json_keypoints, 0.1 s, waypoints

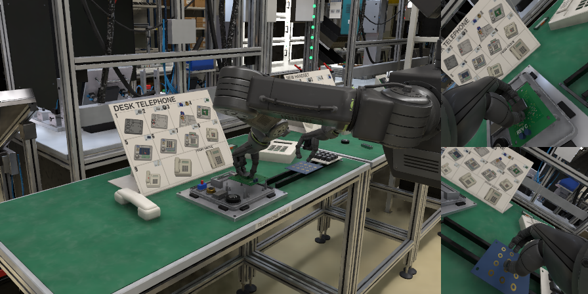R 520 -202 61, 14 24 -96, 99 -1 14, 23, tips 12 21 104, 20 57 106, 5 57 106, -9 34 55, -18 33 50. L 536 87 74, -1 -2 -100, -100 -1 1, 17, tips 13 -24 104, 20 -54 105, 5 -54 105, -9 -35 47, -18 -35 43. Base. Camera -203 983 506, 66 -70 -29, -73 -69 0
{"right": {"points": [502.8, -230.6, 176.1, 498.3, -201.5, 57.8, 540.8, -201.9, 63.8], "thumb": [12.4, 21.3, 104.4], "index": [20.2, 56.7, 105.6], "middle": [5.4, 57.1, 105.6], "ring": [-8.7, 33.9, 55.1], "little": [-17.6, 32.7, 49.9]}, "left": {"points": [537.3, 89.2, 193.6, 517.4, 86.5, 73.9, 554.4, 86.8, 73.4], "thumb": [13.4, -24.5, 104.3], "index": [20.1, -54.0, 104.9], "middle": [5.3, -54.2, 104.7], "ring": [-8.8, -35.3, 46.9], "little": [-18.2, -35.4, 43.0]}, "base": [0.0, 0.0, 0.000]}

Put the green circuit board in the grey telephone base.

{"right": {"points": [503.2, -231.1, 175.9, 498.0, -201.7, 57.6, 541.8, -202.2, 63.8], "thumb": [12.5, 20.9, 104.7], "index": [20.2, 57.7, 105.0], "ring": [-8.7, 33.8, 54.7], "little": [-17.2, 32.8, 50.0]}, "left": {"points": [538.6, 97.1, 176.5, 525.8, 94.8, 56.7, 548.3, 95.0, 56.4], "thumb": [14.4, -41.5, 98.3], "index": [18.9, -45.1, 102.2], "middle": [4.7, -45.7, 101.1], "ring": [-8.0, -34.6, 47.3], "little": [-17.8, -34.4, 43.6]}, "base": [-0.5, -0.7, 0.000]}
